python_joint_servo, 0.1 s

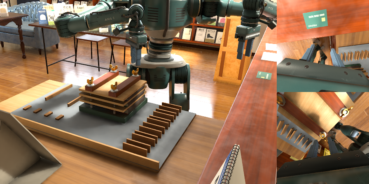R joints 73 47 -71 136 86 -103 -28, 308 -152 209, 1 0 -100, -91 -41 -1, 32. L joints 80 65 -67 117 93 -105 90, 391 286 264, 0 0 -100, 62 -79 0, 54. Torso joints 486. Base. Camera 1489 -223 603, -91 7 -42, 6 100 2
right.servo_j([1.275, 0.824, -1.235, 2.369, 1.501, -1.791, -0.489])
right.gripper.move(0.032)
left.servo_j([1.404, 1.133, -1.167, 2.049, 1.625, -1.829, 1.575])
left.gripper.move(0.054)
torso.move(0.486)
base.move(0.000, 0.000, 0.000)

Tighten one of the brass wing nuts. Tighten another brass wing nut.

right.servo_j([1.273, 0.830, -1.234, 2.371, 1.501, -1.789, -0.492])
left.servo_j([1.406, 1.131, -1.167, 2.051, 1.625, -1.831, 1.580])
base.move(-0.001, -0.003, -0.035)
